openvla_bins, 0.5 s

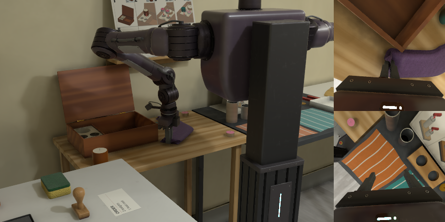R 524 -95 1794, -20 93 31, 7 -30 95, 81. L 9 123 1622, 1 91 42, 42 -39 82, 5. Camera 1426, -1 -95 -30

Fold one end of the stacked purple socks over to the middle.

128 128 128 128 128 128 187 133 81 138 140 114 120 5
